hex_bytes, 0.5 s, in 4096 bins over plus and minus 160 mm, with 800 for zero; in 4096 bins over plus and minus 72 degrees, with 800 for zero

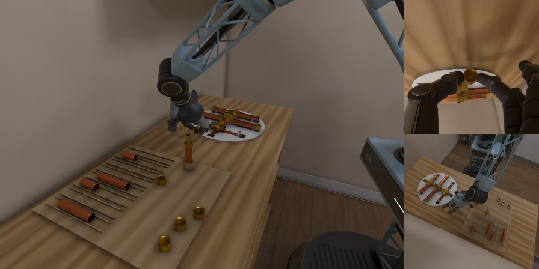R -24 382 775, 21 82 53, -84 -12 52, 22, tips 0 -26 176, 30 94 176, 0 19 178, -30 95 177. Base. Camera 437, 0 47 88, 100 -1 0

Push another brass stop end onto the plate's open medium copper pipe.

8447EB85F800800800F2880079D8268007EA8158008A08568007F47FF800800800
